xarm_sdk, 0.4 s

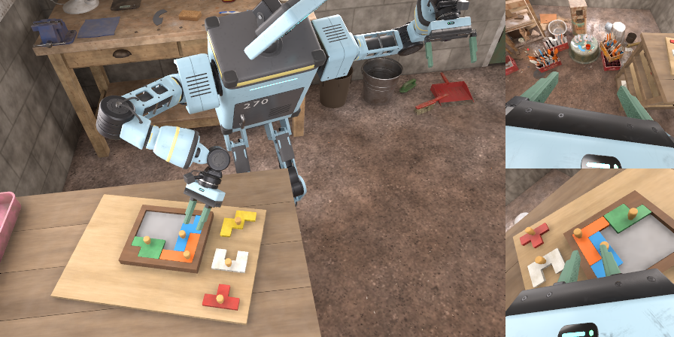R 491 -378 95, 49 -57 -66, -75 -66 0, 38. L 386 496 370, 75 -23 -62, -39 -91 -13, 110. Base. Camera 1222 -361 1078, -66 16 -74, 31 95 -6
right.set_servo_cartesian([490.8, -378.1, 94.9, 179.8, -49.0, -48.9])
right.set_gripper_position(290)
left.set_servo_cartesian([385.9, 495.8, 370.1, -168.1, -50.5, -32.2])
left.set_gripper_position(850)
base.move(0.0, 0.0, 0.0)

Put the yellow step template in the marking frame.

right.set_servo_cartesian([491.8, -362.5, 93.1, 179.6, -48.0, -31.7])
left.set_servo_cartesian([385.9, 495.8, 370.0, -168.1, -50.5, -32.2])
base.move(-0.1, -0.2, 0.0)
